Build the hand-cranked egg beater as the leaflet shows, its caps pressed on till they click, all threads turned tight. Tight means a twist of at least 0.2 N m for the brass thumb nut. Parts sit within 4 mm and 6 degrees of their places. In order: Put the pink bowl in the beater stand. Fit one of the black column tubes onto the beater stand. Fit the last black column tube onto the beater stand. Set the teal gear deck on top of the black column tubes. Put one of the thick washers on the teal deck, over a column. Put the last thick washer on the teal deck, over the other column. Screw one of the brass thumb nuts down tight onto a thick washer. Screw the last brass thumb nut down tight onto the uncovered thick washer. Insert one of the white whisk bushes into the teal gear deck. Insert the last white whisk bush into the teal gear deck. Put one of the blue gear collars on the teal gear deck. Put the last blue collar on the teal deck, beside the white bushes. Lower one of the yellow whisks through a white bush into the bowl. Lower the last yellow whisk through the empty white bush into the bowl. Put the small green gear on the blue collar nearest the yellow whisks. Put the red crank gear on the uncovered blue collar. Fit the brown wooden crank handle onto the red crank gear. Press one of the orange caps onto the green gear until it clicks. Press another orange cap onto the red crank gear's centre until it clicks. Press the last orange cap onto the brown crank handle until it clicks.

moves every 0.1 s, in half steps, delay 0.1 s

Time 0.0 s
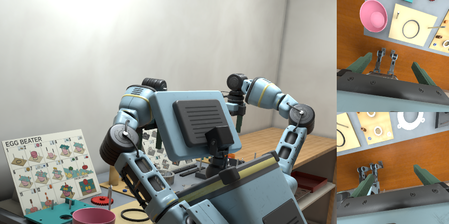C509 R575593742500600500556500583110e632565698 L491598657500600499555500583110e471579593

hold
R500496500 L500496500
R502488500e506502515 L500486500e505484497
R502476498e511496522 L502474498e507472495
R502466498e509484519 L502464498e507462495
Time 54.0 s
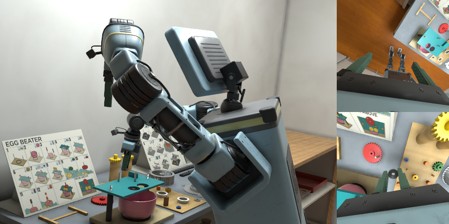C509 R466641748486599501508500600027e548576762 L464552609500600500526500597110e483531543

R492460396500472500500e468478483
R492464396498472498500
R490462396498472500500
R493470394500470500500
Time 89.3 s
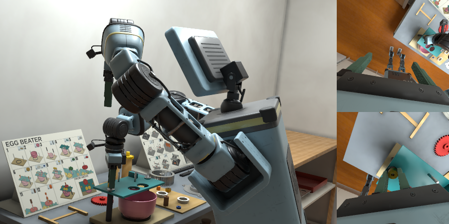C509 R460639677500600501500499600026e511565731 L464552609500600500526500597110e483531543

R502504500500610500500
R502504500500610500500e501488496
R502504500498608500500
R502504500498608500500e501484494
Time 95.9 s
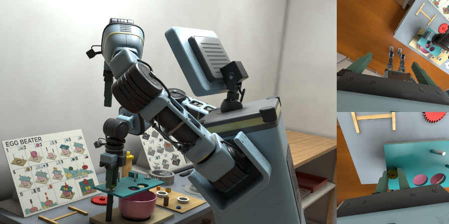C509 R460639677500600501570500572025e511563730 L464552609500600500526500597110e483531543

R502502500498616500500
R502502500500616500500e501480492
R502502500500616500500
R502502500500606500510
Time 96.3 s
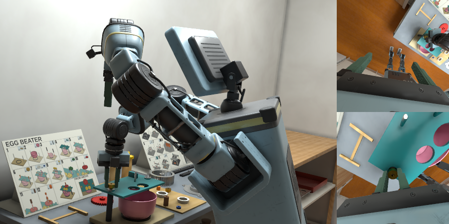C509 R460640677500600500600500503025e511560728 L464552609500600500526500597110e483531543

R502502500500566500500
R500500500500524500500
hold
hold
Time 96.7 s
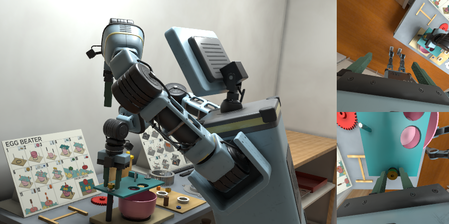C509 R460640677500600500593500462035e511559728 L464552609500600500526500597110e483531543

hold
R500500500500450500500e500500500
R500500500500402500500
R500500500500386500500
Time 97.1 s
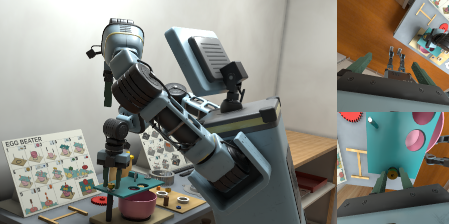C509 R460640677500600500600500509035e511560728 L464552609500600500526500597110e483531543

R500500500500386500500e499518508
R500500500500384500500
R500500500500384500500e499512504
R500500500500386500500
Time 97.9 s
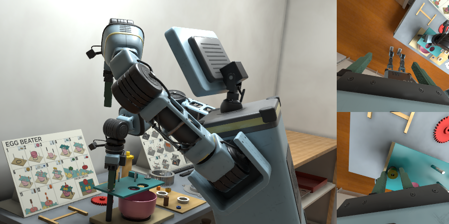C509 R460640677500600500483500598035e511567731 L464552609500600500526500597110e483531543

R500500500500386500500e500508502
R500500500500384500500
R500500500500384500500
R500502500500386500500e500510502
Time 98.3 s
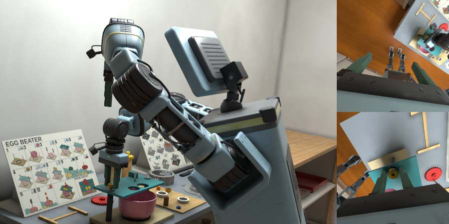C509 R461640677501600500408501540035e511570732 L464552609500600500526500597110e483531543

R500500500500386500500
R500498500500384502500
R500502500500384500500e500508502
R500500500502386500500
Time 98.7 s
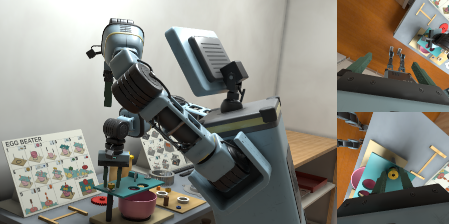C509 R460640677501600500411501455035e511571733 L464552609500600500526500597110e483531543

R498498500500386500500
R500500500500384500500e500506502
R500502502500384500500
R500500500500386500500e502504502
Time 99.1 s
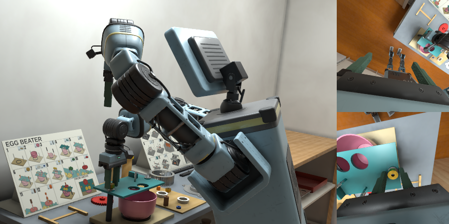C509 R460640677501600500468501405035e511573733 L464552609500600500526500597110e483531543

R500500500500386500500
R500500500500384502500
R500502500500392500465e500506502
R500500500500434500500
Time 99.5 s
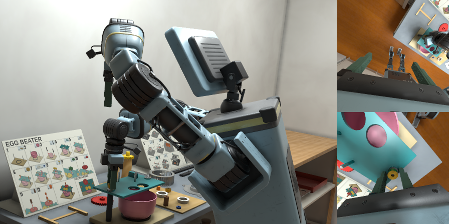C509 R460640677501600500555500417026e511575733 L464552609500600500526500597110e483531543

R500500498500478500500
hold
hold
hold
R500500500500548500500
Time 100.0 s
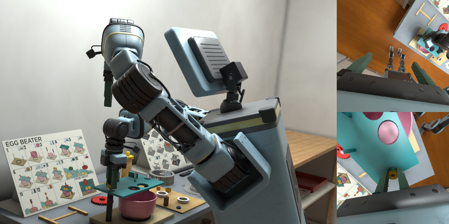C509 R460640677500600500559500419024e511575733 L464552609500600500526500597110e483531543

R500500500500598500500e500492498
R500500500500614500500
R500500500500614500500e500492498
R500500500500616500500
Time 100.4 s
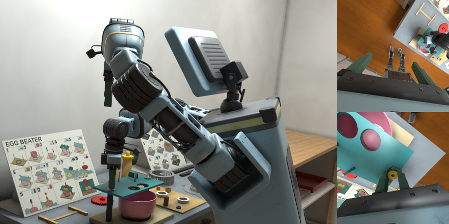C509 R460640677501600500494500400024e511573733 L464552609500600500526500597110e483531543

R500500500500616500500e500490498
R500500500500614500500
R500500500500614500500
R500500500500616500500e502488500
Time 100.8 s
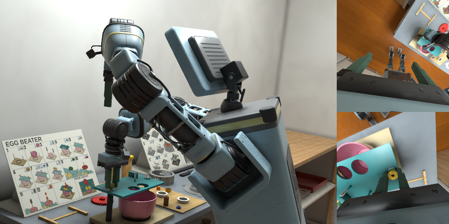C509 R460640677501600500413501450024e511572732 L464552609500600500526500597110e483531543

R500500500500616500500
R500500500500616500500
R502500502500616500500e502490500
R502500502500614500500
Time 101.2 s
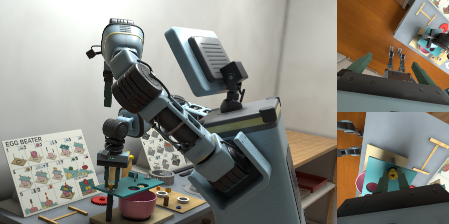C509 R460640677501600500407501536024e511570732 L464552609500600500526500597110e483531543

R502500500500614500500e500488498
R502500500500616500500
R502500500500616500500e501486496
R502500500500614500500
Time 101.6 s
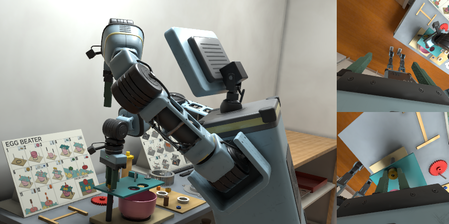C509 R460640677501600500458500591024e511567731 L464552609500600500526500597110e483531543

R502500500500614500500e501486496
R502500500500616500500
R502500500500616500500e501486496
R502500498500614500500
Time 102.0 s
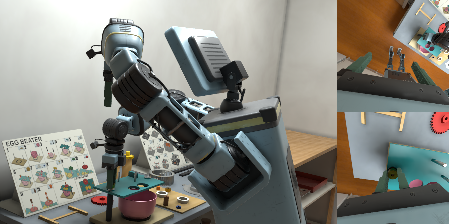C509 R460640677500600500543500590024e511565730 L464552609500600500526500597110e483531543

R502500498500614500500e501482494
R502500498500616500500
R502500498500616500500
R502500498500614500500e501480492
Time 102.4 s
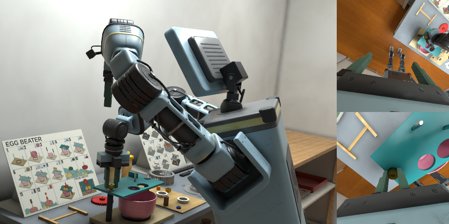C509 R460640677500600500597500524024e511562729 L464552609500600500526500597110e483531543

R502500498500606500510
R502500498500566500500
hold
R498500500500504500500
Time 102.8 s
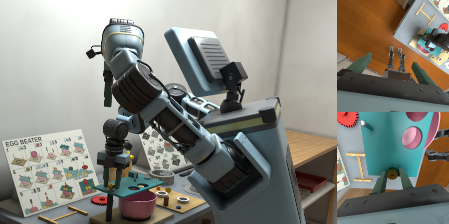C509 R461640677501600500593500463034e511559728 L464552609500600500526500597110e483531543

hold
R500500500
hold
hold
R500500500500450500500
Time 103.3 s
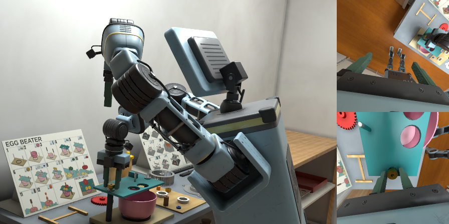C509 R460640677501600500593499463034e511559728 L464552609500600500526500597110e483531543

R500500500500402500500e501510506
R500500502500386500500
R498498500500386500500
R500502500500386500500e499516506
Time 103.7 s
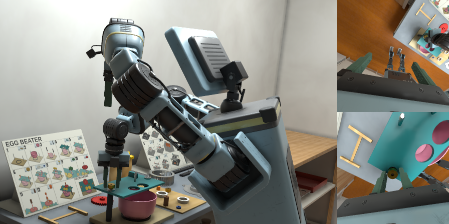C509 R460640677501600500586499551034e511563730 L464552609500600500526500597110e483531543

R500500500500384500500
R500500500500384500500
R500502500500386500500e499512504
R500500500500386500500
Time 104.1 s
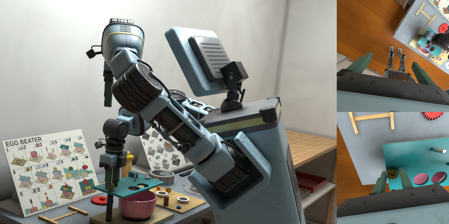C509 R460640677500600500526500596034e511566731 L464552609500600500526500597110e483531543

R500500500500384500500
R500500500500384500500e498512502
R500500500502386500500
R500500500502386500500e500506502
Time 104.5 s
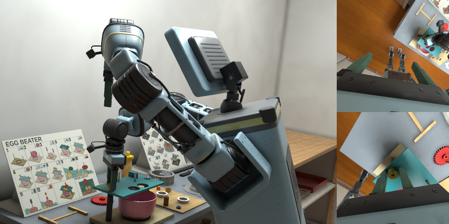C509 R460640677500600500442500582034e511569732 L464552609500600500526500597110e483531543

R500500500500386500500
R500500500500384500500e500510502
R500500500500384500500
R500498500500386500500e502504502
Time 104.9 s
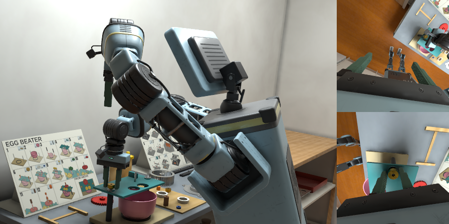C509 R460640677500600500400500508034e511571732 L464552609500600500526500597110e483531543

R500502500500386500500
R500500500500386500500
R500502502502386500500e500506502
R500500500500384500500
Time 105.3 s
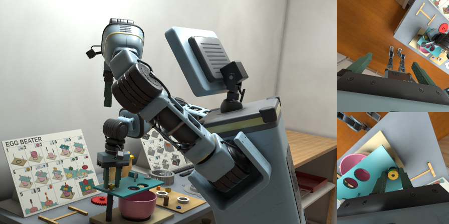C509 R460640677500600500430501429034e511572733 L464552609500600500526500597110e483531543

R500500498500384500500e500504500
R500500500500386500500
R500500500500386500500
R500502502500384500500e500506502
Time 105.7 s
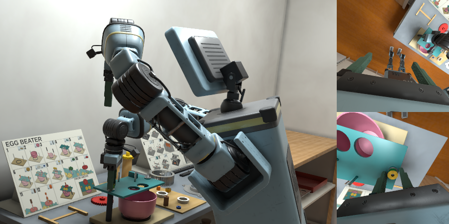C509 R460640677501600500521500402034e511574733 L464552609500600500526500597110e483531543

R500500500500392500466
R500500500500434500500
R500498500500478500500
hold
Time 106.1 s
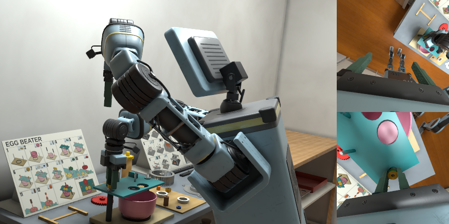C509 R460640677501600501559500419024e511575733 L464552609500600500526500597110e483531543

hold
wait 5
R500496498500548500500
R500498498500598500500e500490498
R500498498500614500500
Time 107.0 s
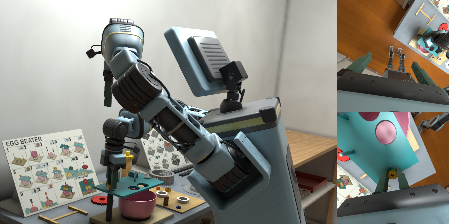C509 R460640677501600500526500403024e511574733 L464552609500600500526500597110e483531543

R500498500500614502500e502490500
R500498500500614502500
R500498500500616500500e500490498
R500498500500616500500
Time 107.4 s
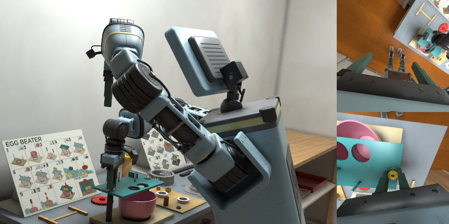C509 R460640677500600500452501412024e511573733 L464552609500600500526500597110e483531543

R500498500500614500500e502488500
R502498500500614500500
R502498500500616500500
R502498500500616500500e500488498
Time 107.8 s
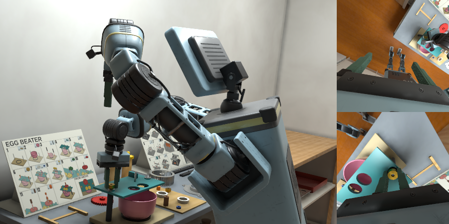C509 R460640677501600500400501492024e511571732 L464552609500600500526500597110e483531543

R502498500500616500500
R502498500500614500500e500488498
R502498500500614500500
R502498500500616500500e502486498
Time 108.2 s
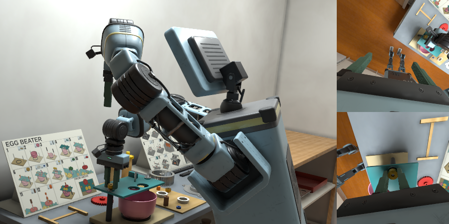C509 R460640677501600500430500572024e511569732 L464552609500600500526500597110e483531543

R502498500500616500500
R502498500500614500500
R504498501500614500500e502484498
R504498499500616500500
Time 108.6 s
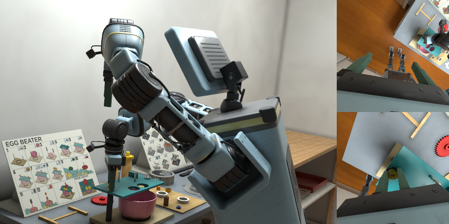C509 R460640677501600500500500600024e511566731 L464552609500600500526500597110e483531543

R504498499500616500500
R504498499500614500500e501482494
R502498498500614500500
R502498498500614500500
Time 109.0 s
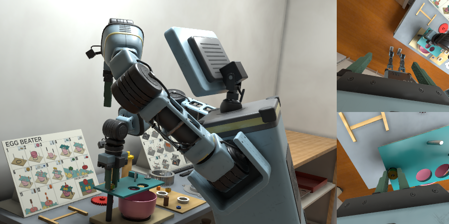C509 R460640677501600500584499555024e511563730 L464552609500600500526500597110e483531543

R502498498500614500500e501484494
R502498498500616500500
R502498498500608500510e501480492
R502498498500566500500
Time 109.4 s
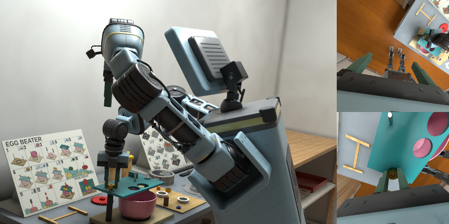C509 R460640677501600500598499482024e511560728 L464552609500600500526500597110e483531543

R502498498500522500500
R500500500
hold
hold
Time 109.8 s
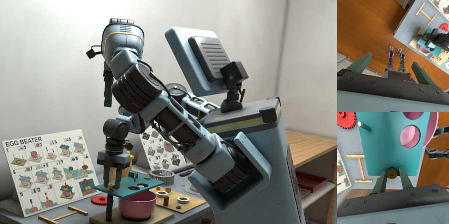C509 R461640677501600500593499463034e511559728 L464552609500600500526500597110e483531543

hold
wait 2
R500502502
hold
hold
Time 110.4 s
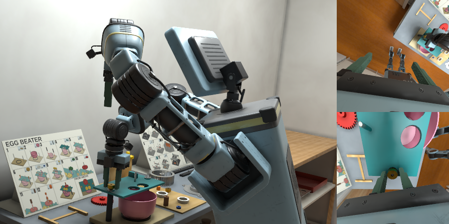C509 R460640677501600500593499464034e511560728 L464552609500600500526500597110e483531543

hold
R500500500500454500500
R500500500500408500500e499514506
R500500500500394500500
R500500500500392500500e499510504
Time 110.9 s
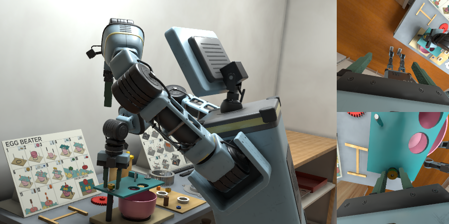C509 R460640677501600500600499507034e511562729 L464552609500600500526500597110e483531543

R500500500500392500500
R500498500500392500500
R500500500500392500500e499514504
R500502500500392500500
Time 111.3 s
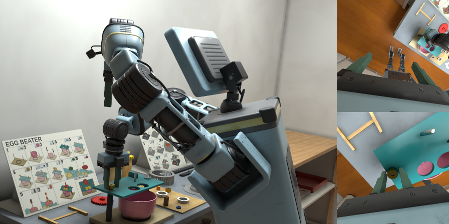C509 R460640677501600500562500578034e511565731 L464552609500600500526500597110e483531543

R500500500500392500500
R500502500500392500500e499510504
R500500500500392500500
R500498500500390500500
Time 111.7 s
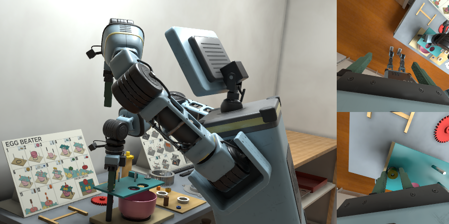C509 R461640677501600500474500597034e511568732 L464553609500600500526500597110e483531543

R500498500500390500500e500508502
R500500500500392500500
R500500500500392500500e500504500
R500502500500392500500
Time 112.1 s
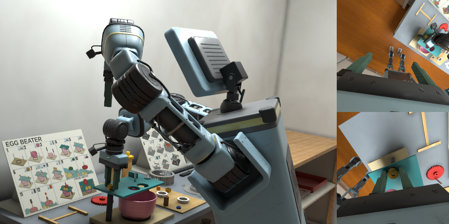C509 R461640677501600500416501555034e511570732 L464552609500600500526500597110e483531543

R498500500500392502500
R500502500500392502500e500508502
R500500500502392500500
R500498500502392500500
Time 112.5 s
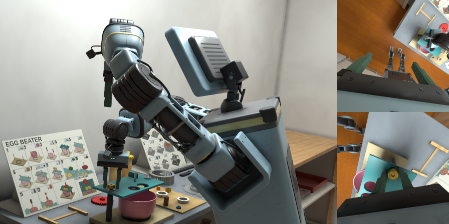C509 R460640677500600500406500466034e511572732 L464552609500600500526500597110e483531543

R500500500500392500500e500506502
R500500500500392500500
R500500500500392500500
R500500500500398500466e502502502
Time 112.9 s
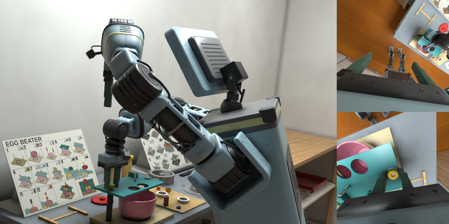C509 R460640677500600500462501408034e511574733 L464552609500600500526500597110e483531543

R500500500500438500500
R500500500500478500500
R500500500
hold
